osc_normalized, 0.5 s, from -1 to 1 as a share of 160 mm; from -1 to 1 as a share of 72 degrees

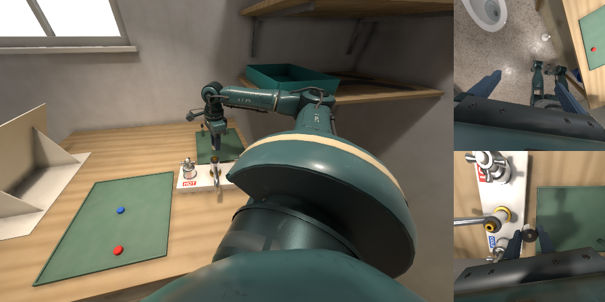R 362 -494 948, 1 -1 -100, 80 -59 1, 33. L 307 281 1163, 0 0 -100, 0 -100 0, 110. Base. Head -61 38. Camera 72 -75 1310, 39 -69 -61, -87 -49 0

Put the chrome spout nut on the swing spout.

[-0.212, 0.366, 0.116, -0.003, 0.002, 0.094, 1.00, 0.000, 0.000, 0.000, 0.000, 0.000, 0.000, -1.00, 0.000, 0.000, 0.000, 0.000, 0.000]
